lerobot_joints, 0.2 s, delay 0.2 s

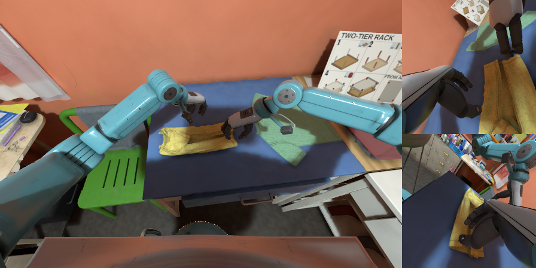R joints 78 48 -83 103 96 -53 -38, 460 -127 864, 0 0 -100, 9 100 0, 26, tips 15 26 124, 21 67 125, 4 68 125. L joints 58 17 -52 92 42 -74 11, 552 19 873, 0 0 -100, -74 68 0, 47, tips 15 -16 124, 21 -78 126, 4 -78 125. Torso joints 271. Base. Head 0 55. Camera 155 0 1315, 57 0 -82, 0 -100 0
{"right_j1.pos": 78.1, "right_j2.pos": 47.9, "right_j3.pos": -83.3, "right_j4.pos": 103.5, "right_j5.pos": 95.9, "right_j6.pos": -53.2, "right_j7.pos": -37.5, "right_grip.pos": 27, "right_thumb_x.pos": 14.8, "right_thumb_y.pos": 26.1, "right_thumb_z.pos": 123.8, "right_index_x.pos": 20.7, "right_index_y.pos": 67.4, "right_index_z.pos": 125.0, "right_middle_x.pos": 3.9, "right_middle_y.pos": 67.6, "right_middle_z.pos": 125.1, "left_j1.pos": 58.2, "left_j2.pos": 16.6, "left_j3.pos": -51.8, "left_j4.pos": 92.1, "left_j5.pos": 41.9, "left_j6.pos": -74.0, "left_j7.pos": 11.4, "left_grip.pos": 49, "left_thumb_x.pos": 15.1, "left_thumb_y.pos": -15.6, "left_thumb_z.pos": 124.1, "left_index_x.pos": 20.9, "left_index_y.pos": -77.7, "left_index_z.pos": 125.5, "left_middle_x.pos": 4.3, "left_middle_y.pos": -78.4, "left_middle_z.pos": 125.1, "t1.pos": 270.7, "forward.pos": 0.0, "left.pos": 0.0, "turn_left.pos": 0.0, "pan.pos": -0.1, "tilt.pos": 54.9}

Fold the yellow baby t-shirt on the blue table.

{"right_j1.pos": 76.2, "right_j2.pos": 47.2, "right_j3.pos": -81.8, "right_j4.pos": 98.3, "right_j5.pos": 101.8, "right_j6.pos": -56.1, "right_j7.pos": -50.0, "right_grip.pos": 29, "right_thumb_x.pos": 15.0, "right_thumb_y.pos": 25.9, "right_thumb_z.pos": 123.8, "right_index_x.pos": 20.7, "right_index_y.pos": 68.4, "right_index_z.pos": 125.0, "right_middle_x.pos": 3.9, "right_middle_y.pos": 68.6, "right_middle_z.pos": 125.1, "left_j1.pos": 63.8, "left_j2.pos": 6.0, "left_j3.pos": -54.3, "left_j4.pos": 72.5, "left_j5.pos": 52.4, "left_j6.pos": -66.7, "left_j7.pos": -10.1, "left_grip.pos": 27, "left_thumb_x.pos": 16.1, "left_thumb_y.pos": -33.0, "left_thumb_z.pos": 122.1, "left_index_x.pos": 20.9, "left_index_y.pos": -64.8, "left_index_z.pos": 123.5, "left_middle_x.pos": 4.3, "left_middle_y.pos": -70.5, "left_middle_z.pos": 124.1, "t1.pos": 270.7, "forward.pos": 0.0, "left.pos": 0.0, "turn_left.pos": 0.0, "pan.pos": -0.1, "tilt.pos": 54.9}
